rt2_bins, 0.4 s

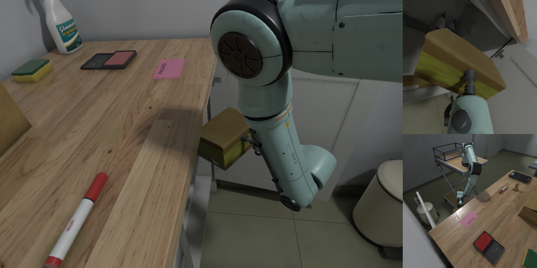R 606 -510 751, 80 -59 -10, -32 -57 76, 0. Camera 620 -4 1199, 15 -75 -65, -99 -14 -8

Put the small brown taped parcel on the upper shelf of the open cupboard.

0 190 134 84 130 131 169 255
